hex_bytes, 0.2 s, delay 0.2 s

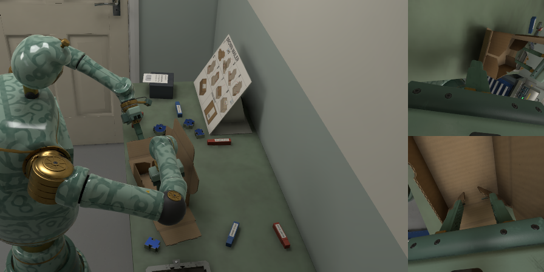R -31 1175 1163, 12 99 5, 92 -13 38, 51. L -158 1174 1445, 39 69 -61, 27 -72 -64, 0. Base. Camera 1245, 5 62 78, 100 -8 0

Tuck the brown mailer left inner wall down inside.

80080080080080080088B800800800800800800FFF800800800
